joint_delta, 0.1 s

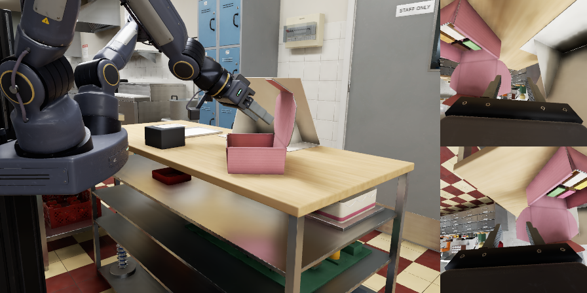R joints 14 28 21 123 -163 21 132, 541 -132 1011, 77 28 -58, -34 94 0, 53. L joints 62 36 52 104 4 12 -68, 576 298 1011, 71 -40 -58, 49 87 0, 53. Torso joints 549. Base. Camera 400 -917 1103, 5 98 -20, 100 -5 1

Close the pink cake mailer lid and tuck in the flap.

R493505499491515498488500 L487500492496500498505500
